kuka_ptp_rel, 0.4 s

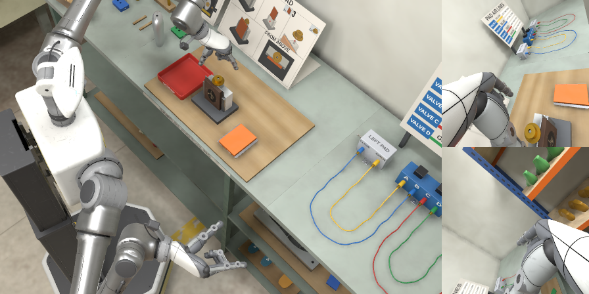R joints -48 51 104 142 -114 73 -54, 262 -568 440, 100 -4 -9, -5 -99 -9, 71, tips 9 -10 133, 16 108 136, 7 47 81, -11 43 71. L joints 98 61 -80 102 -90 55 -150, 602 70 253, 0 0 -100, -81 58 0, 74, tips 9 10 133, 16 -112 134, 7 -47 80, -11 -43 72. Torso joints 710. Base. Camera -17 -951 1677, 28 44 -85, 86 -51 2

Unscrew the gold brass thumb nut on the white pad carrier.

R: GRIP(71.5)
L: PTP_REL {A1 -0.48, A2 -0.03, A3 -0.12, A4 -0.03, A5 -0.38, A6 -0.38, A7 -0.07}
L: GRIP(60.0)
L: SET_thumb({thumb_x 1.5, thumb_y -8.8, thumb_z 1.1})
L: SET_index({index_x 0.1, index_y 12.7, index_z 1.0})
